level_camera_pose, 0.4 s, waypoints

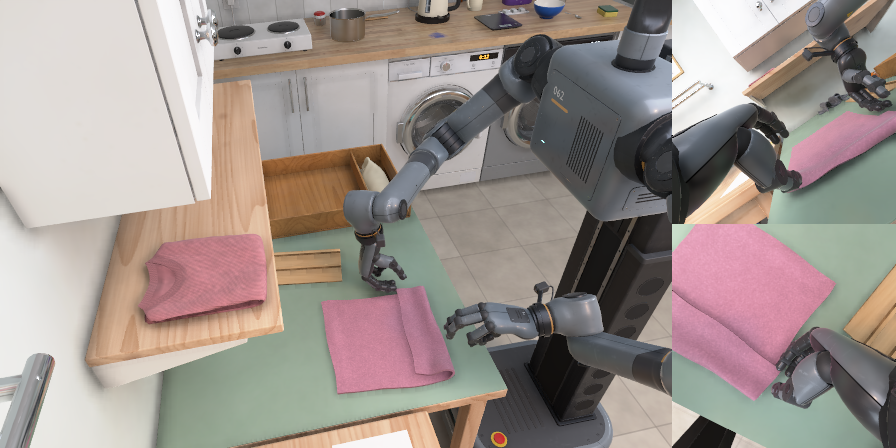R 106 839 784, 75 66 -1, -66 75 -11, 18, tips 17 29 123, 25 64 124, 6 65 125, -13 40 67. L 222 799 589, -67 74 0, 74 67 8, 55, tips 17 -11 124, 27 -82 124, 6 -83 125, -13 -40 67. Base. Camera 1699, -3 64 77, 100 5 0
R527710446575566499434575489018t500500500i500500500m500500500r500500500 L556700397433574500574567508055t500500500i500500500m500500500r500500500 B500500500

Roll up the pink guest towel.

R525707453567574498426566487028t500496500i500505500m500504500 L555701398440580500580560509049t500498500i500502500m500502500r500500499
